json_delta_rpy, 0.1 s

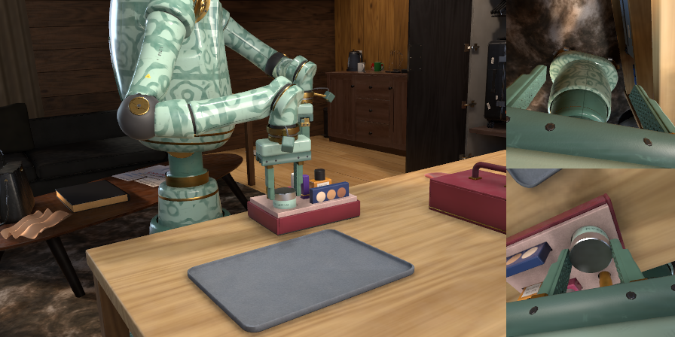R 258 -353 82, -1 8 -100, -97 -26 -1, 51. L 347 24 114, 0 0 -100, 0 -100 0, 110. Base. Camera 184 -1395 394, 1 97 -24, 100 -2 -5

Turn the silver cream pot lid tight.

{"right": {"grip": 0.56}}
